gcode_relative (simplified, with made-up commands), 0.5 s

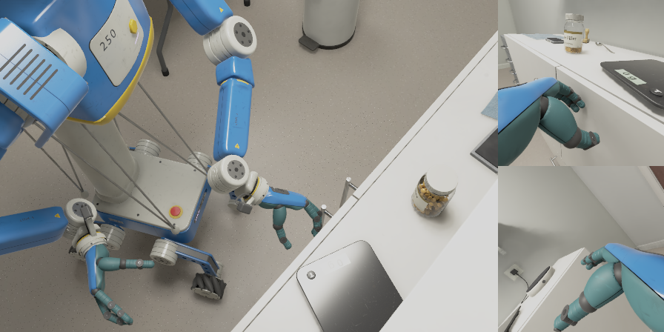R 275 -431 878, 100 -4 -5, -4 -100 -2, 96, tips 15 -12 123, 21 106 124, 4 106 125. L 566 -208 817, 45 -55 -70, -77 -64 0, 53, tips 15 -12 125, 20 -79 125, 4 -81 125. Base. Camera 628 -607 1927, -18 43 -88, 96 29 -6

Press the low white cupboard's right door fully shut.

T2 G91 G1 X0.7 Y-0.8 Z0.1 A-0.2 B-0.3 C0.1 S54.0
T2 M100 (index) -0.1 -1.2 -0.5
